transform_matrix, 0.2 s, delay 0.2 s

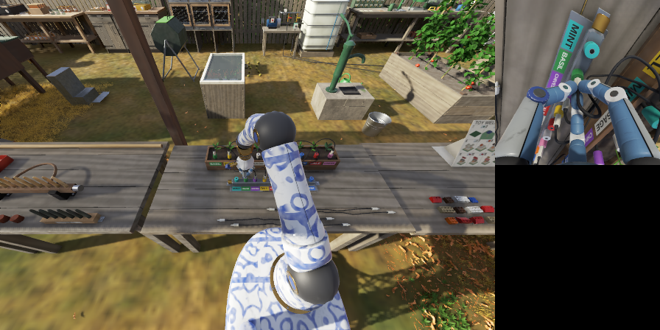R 537 160 98, 1 0 -100, 100 -9 1, 5, tips 0 -9 146, 9 5 147, -11 6 147. Base. Head 0 51. Camera 16 151 826, 63 0 -78, 0 -100 0
matrix: 0.093 0.996 0.009 0.537 0.996 -0.093 0.001 0.160 0.002 0.009 -1.000 0.098; gripper: 0.005; thumb: 0.000 -0.009 0.146; index: 0.009 0.005 0.147; middle: -0.011 0.006 0.147
base: 0.000 0.000 0.000
head: -0.005 0.893

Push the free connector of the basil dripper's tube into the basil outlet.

matrix: 0.092 0.996 0.007 0.537 0.996 -0.093 0.001 0.158 0.002 0.007 -1.000 0.090; gripper: 0.000; thumb: 0.000 -0.001 0.143; index: 0.002 0.001 0.142; middle: -0.004 0.002 0.143
head: -0.004 0.893
